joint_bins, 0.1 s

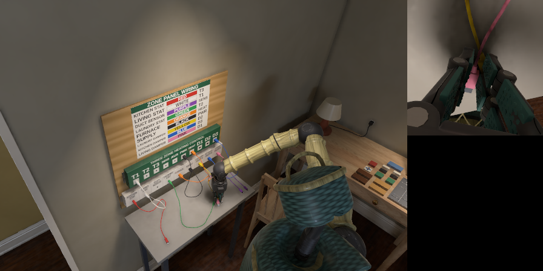R joints 107 23 50 105 -82 -55 -94, 691 -34 37, 0 0 -100, -20 -98 0, 15. Torso joints 676. Camera -235 454 1332, 72 -29 -63, -34 -94 5

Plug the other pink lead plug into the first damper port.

127 135 129 128 129 125 106 0 128
